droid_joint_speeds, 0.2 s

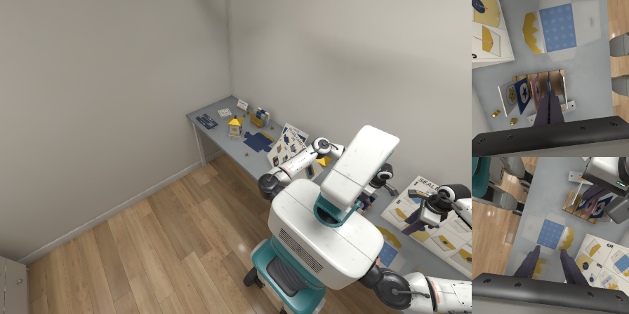R joints 122 50 -110 108 -69 90 -46, 427 -239 1060, 0 0 -100, 99 17 0, 52. L joints 101 -2 -108 66 108 -78 -31, 502 -44 942, 0 0 -100, -100 8 0, 2. Torso joints 383. Base. Camera -361 -50 1909, 43 54 -72, 76 -65 -3

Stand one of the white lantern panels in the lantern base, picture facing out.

[0.00, 0.00, 0.00, 0.00, 0.00, 0.00, 0.00, 0.59, 0.37, 0.04, 0.15, 0.03, 0.25, -0.30, -0.05, 1.00, 0.000, 0.000, 0.000, 0.00]
